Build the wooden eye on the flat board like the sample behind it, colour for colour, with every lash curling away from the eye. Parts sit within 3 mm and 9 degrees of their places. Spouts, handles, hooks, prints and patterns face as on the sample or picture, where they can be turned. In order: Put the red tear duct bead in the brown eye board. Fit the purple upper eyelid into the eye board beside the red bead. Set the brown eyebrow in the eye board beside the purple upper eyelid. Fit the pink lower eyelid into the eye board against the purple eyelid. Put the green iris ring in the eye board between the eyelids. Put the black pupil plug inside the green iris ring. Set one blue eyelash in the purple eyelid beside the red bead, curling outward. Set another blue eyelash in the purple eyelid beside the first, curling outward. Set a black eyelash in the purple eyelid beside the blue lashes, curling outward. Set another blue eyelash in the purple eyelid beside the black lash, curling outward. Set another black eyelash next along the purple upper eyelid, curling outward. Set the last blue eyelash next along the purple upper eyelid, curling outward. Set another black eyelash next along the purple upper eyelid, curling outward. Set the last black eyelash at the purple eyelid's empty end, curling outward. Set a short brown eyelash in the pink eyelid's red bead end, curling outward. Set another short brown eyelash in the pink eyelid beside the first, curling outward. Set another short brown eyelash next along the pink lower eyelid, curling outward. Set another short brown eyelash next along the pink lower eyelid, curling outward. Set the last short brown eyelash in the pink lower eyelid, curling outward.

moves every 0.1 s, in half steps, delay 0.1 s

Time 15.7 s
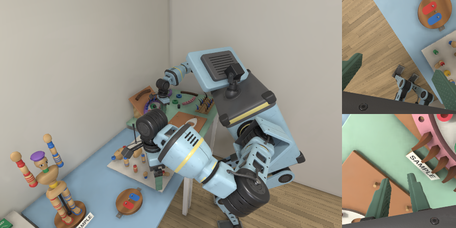C532 R484668522499600500452500588027e545593567 L483631349500600500473500596110e544610317

R502408513500508500500
R504422541500528500500
R508446574500550500515
R510470603500568500500
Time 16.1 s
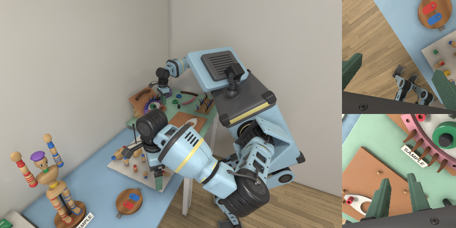C532 R485651528499600500466500594027e552588570 L483631349500600500473500596110e544610317

R512488620500580500500
R512502624498584499500
R512508624500582500500e541524537
R513508623501582498500e537526533
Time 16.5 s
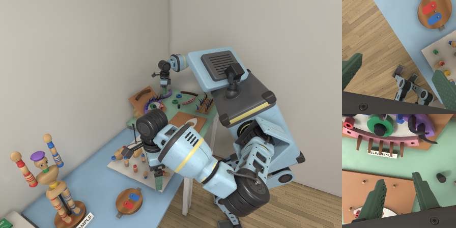C532 R487648554500600500526501597042e562592579 L483631349500600500473500596110e544610317

R514508624501584498500
R513510623500584500500
R512510624500582500500
R512508624500582500500
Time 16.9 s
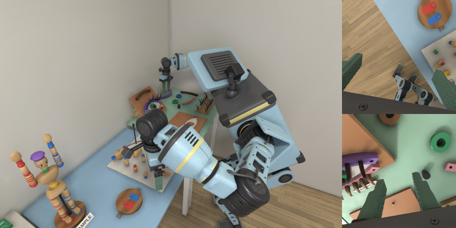C532 R490650581500600499578500562042e568596583 L483631349500600500473500596110e544610317

R513508623502584501500
R513510623502584501500
R511512622500580500500
R509518609501572498500
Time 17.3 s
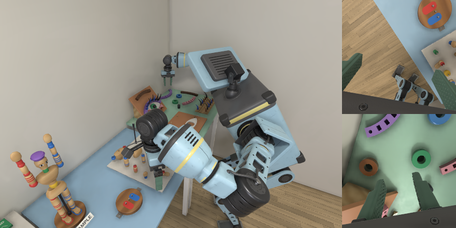C532 R493652609500600499600500503042e565599584 L483631349500600500473500596110e544610317

R508524595503564499500
R505538579502554501500
R503560564502542501500
R499582541502528501500
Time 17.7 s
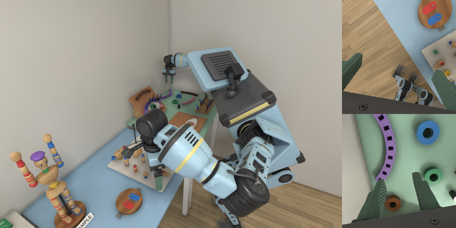C532 R495659628500600499591500458042e555608581 L483631349500600500473500596110e544610317

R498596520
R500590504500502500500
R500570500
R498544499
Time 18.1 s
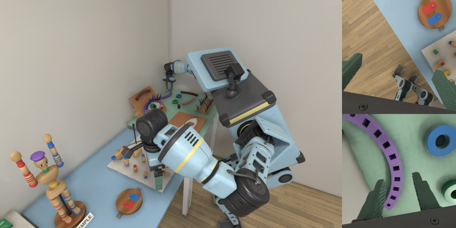C532 R495677632500600500587500450042e553615582 L483631349500600500473500596110e544610317

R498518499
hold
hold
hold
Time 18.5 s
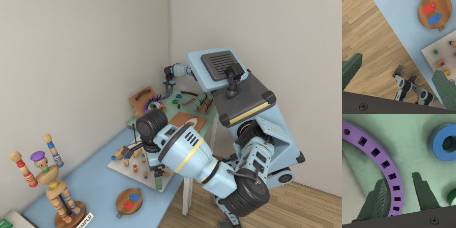C532 R495683632500600500587500450042e553618582 L483631349500600500473500596110e544610317

hold
R483500486500498500500
R465500473500496500500
R460502470500496500500
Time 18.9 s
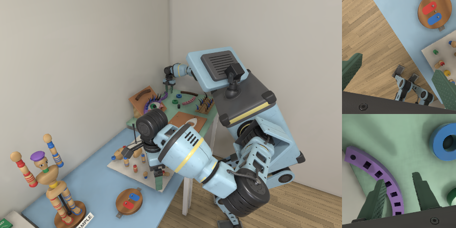C532 R493682630500600500587500451042e551618581 L483631349500600500473500596110e544610317

R468502475500496500500
R483500486
hold
hold
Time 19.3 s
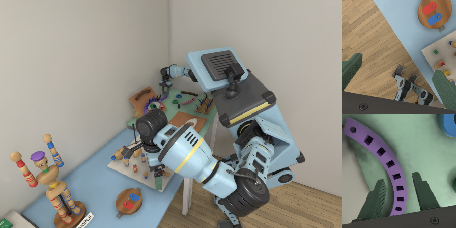C532 R487683626500600500588500453042e547619578 L483631349500600500473500596110e544610317

hold
R493514492
R487528486
R488532489
